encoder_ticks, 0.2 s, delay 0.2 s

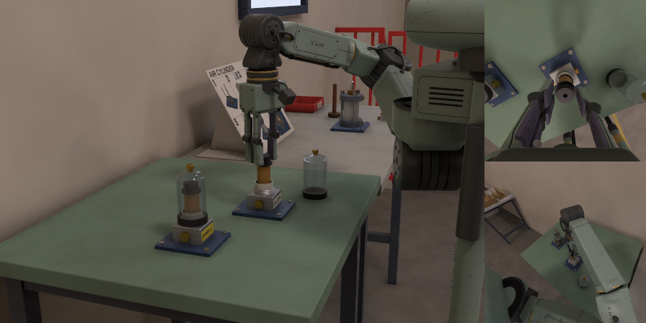R joints 57 107 -60 124 -58 104 -92, 550 57 127, 0 0 -100, -22 -98 0, 36. Torso joints 579. Base. Camera -111 980 434, 59 -76 -28, -79 -61 -2
2701,3266,1368,3461,1388,3228,1002,36,579,0,0,2048

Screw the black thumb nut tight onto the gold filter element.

2695,3259,1374,3460,1384,3237,433,18,578,0,0,2048
